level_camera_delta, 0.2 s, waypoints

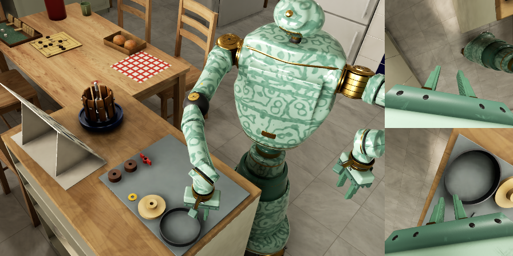R 64 967 652, 1 100 2, -99 0 13, 21. L 522 854 685, -1 100 -1, -19 0 98, 40. Base. Camera 1033, 2 66 75, 100 -4 0

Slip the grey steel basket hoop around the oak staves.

R502509485499499501500 L500500500500500501500 B500500500
